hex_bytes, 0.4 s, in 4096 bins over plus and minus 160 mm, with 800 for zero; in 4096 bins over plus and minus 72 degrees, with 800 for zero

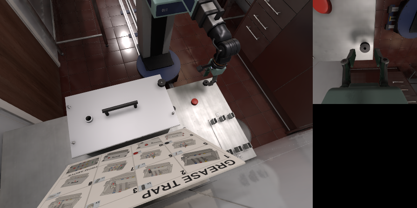R 329 719 489, 0 100 0, -31 0 95, 52. Camera 767, 5 91 42, 100 -6 0

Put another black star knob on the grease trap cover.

7FE7FD94E800800800757
